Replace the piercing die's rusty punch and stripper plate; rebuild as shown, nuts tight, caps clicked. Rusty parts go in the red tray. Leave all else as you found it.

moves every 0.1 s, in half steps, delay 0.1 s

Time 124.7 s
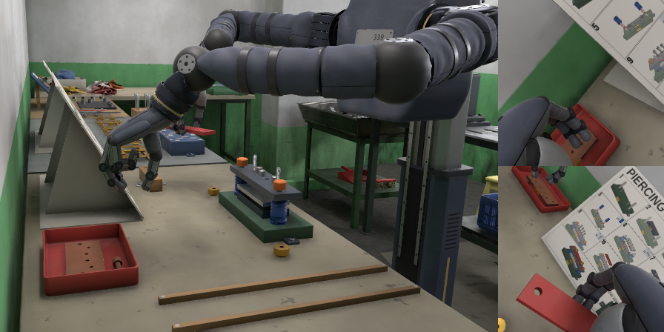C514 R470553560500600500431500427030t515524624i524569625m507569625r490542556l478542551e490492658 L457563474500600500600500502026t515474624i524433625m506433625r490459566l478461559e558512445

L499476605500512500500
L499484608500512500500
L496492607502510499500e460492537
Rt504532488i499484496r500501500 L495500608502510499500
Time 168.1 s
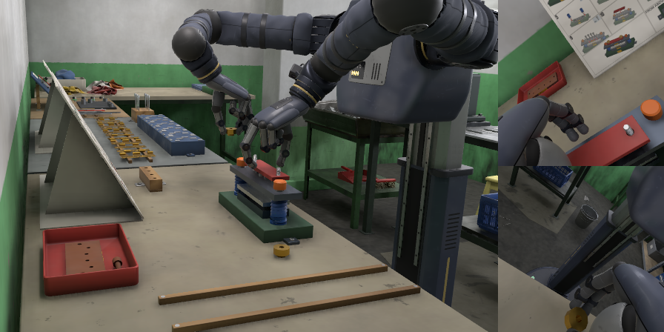C514 R495553562500600505594498534019t514529624i524563626m507563625r490543556l478542551e475494623 L515559512495600505593503537048t514484624i524421625m506421625r490459558l478459553e559486443

L510466430498504497500m501501500l500500503
L514496410498506497500t500499500r500500502l500500502
L514510400498506497500r500500502
L511514400495506496500r500500502e606512463
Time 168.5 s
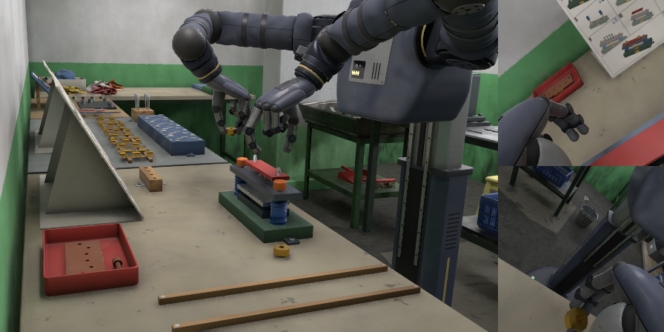C514 R495553562500600505594498534019t514529624i524563626m507563625r490543556l478542551e475494624 L517551497497600504594502534047t515484624i524422625m506423625r490460563l478460557e578481434

L512520404r500500502l501500501e597514475
R499500503 L510526408496504498500r500500502e587522481
L510546420e565530489
Rt503517495m499494498 L509568436499502498500l500501501e543536492
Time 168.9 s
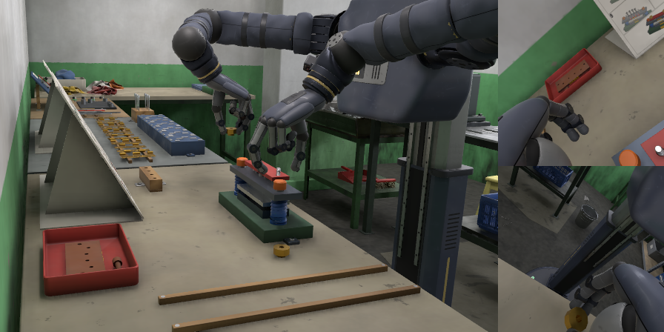C514 R495553562500600505594498534019t514529624i524563626m507563625r490543556l478542551e475494624 L519556475499600501595501530046t515484625i524422625m507423625r490460565l479460559e599485428

L506576452499502498500e521536495
L504574468e509538496
L503560483e499538498
L503544493e499530498
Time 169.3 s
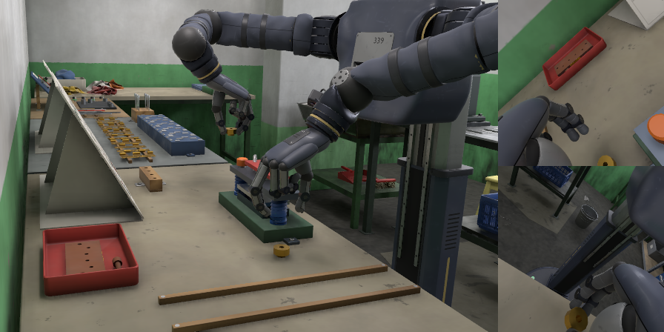C514 R495553562500600506594498534019t514529624i524563626m506563625r490543556l478542551e475495624 L520572464500600501596500529046t515484625i524422625m507423625r490460566l478461560e605493426

L502524499
hold
hold
L498500501
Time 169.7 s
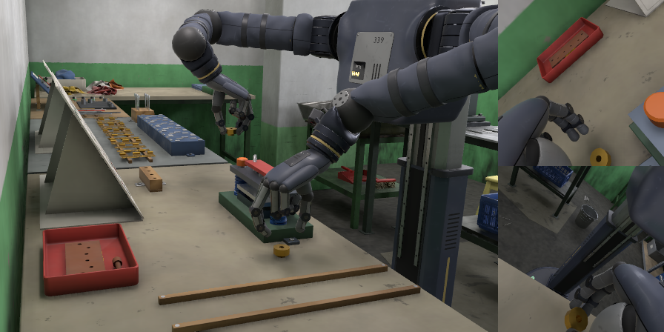C514 R495553562500600506594498534019t514529624i524563626m506563625r490543556l478542551e475494624 L521578463500600500596500529046t515484625i524422625m507423625r490460566l478461560e605497426

L498502501t500497500i500503500m500503500
L501514502t501492499i500504500m500504499r500500499l500500499
L501526502t500497500i500503500m500502500r500499500l501500500
L501530502499502498500t500491498i500504499m500504499r500500499l501500499
